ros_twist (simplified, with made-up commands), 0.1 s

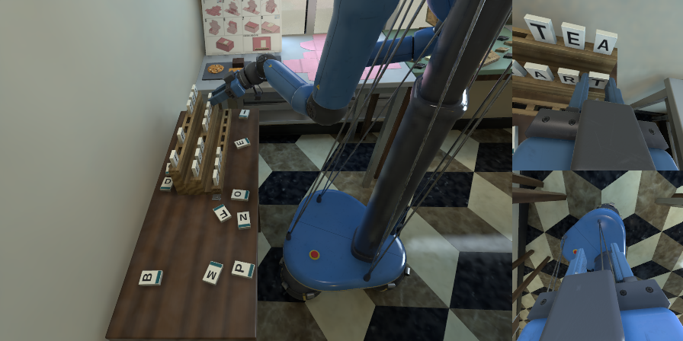R 186 -205 804, 7 1 -100, -48 -87 -4, 44. L 550 51 945, 79 35 -50, 40 -91 0, 31. Base. Camera 26 763 1489, 32 -60 -73, -91 -42 -5

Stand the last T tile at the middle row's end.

right_twist: {linear: {x: 0.000, y: 0.000, z: 0.000}, angular: {x: 0.00, y: 0.00, z: 0.00}}
right_gripper: {position: 0.044}
left_twist: {linear: {x: 0.006, y: -0.008, z: -0.019}, angular: {x: 0.00, y: 0.00, z: 0.00}}
left_gripper: {position: 0.016}
cmd_vel: {linear: {x: 0.000, y: 0.000}, angular: {z: 0.00}}
